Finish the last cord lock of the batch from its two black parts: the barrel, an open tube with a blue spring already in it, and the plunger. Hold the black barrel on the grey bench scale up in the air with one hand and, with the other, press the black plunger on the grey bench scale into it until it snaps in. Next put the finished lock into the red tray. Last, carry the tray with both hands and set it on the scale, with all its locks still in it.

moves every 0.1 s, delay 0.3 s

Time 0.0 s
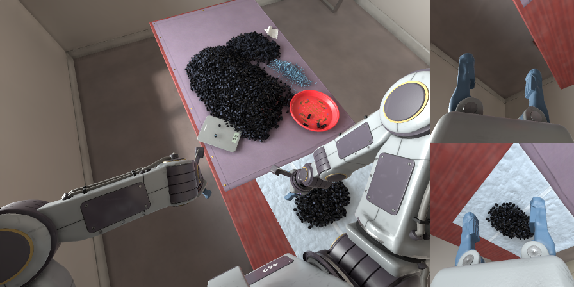C568 R562666275498600502515499599072e568550282 L481644271504600501586497450072e437560243

hold
B501498500
B504493499
B509486498
B514478497
B518470496
B522464495
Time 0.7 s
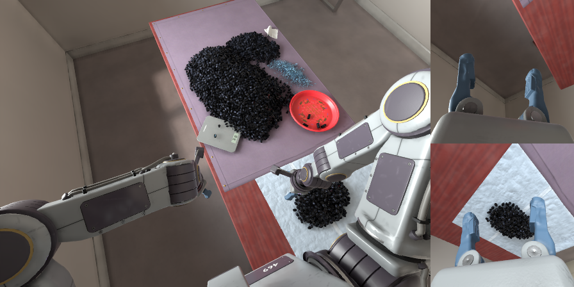C568 R572667276498600502516499599072e578551284 L491645273504600501586497449072e447561246

B525458494
B528453493
B531448492
B534444492
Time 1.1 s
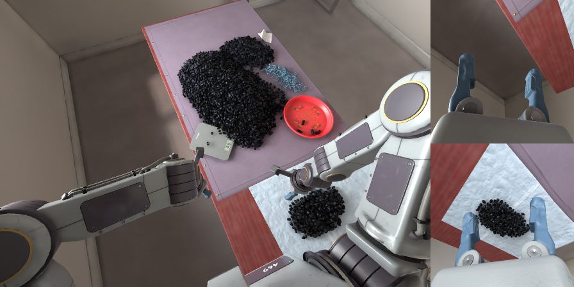C568 R569667277498600502515499599072e575551284 L488645272504600501586497450072e444561245

B536440492
B537438491
B538437491
B538437491
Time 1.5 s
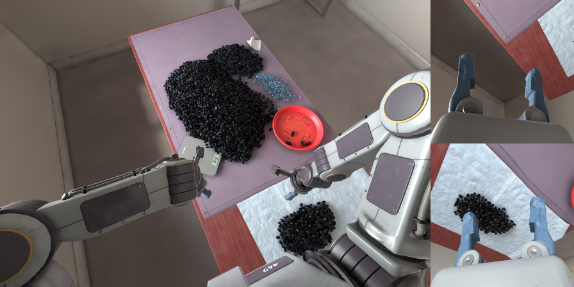C568 R570666281498600502514499599072e576550289 L490644276504600501587497451072e446560249

B538437491
B537438491
B536440492
B534443492
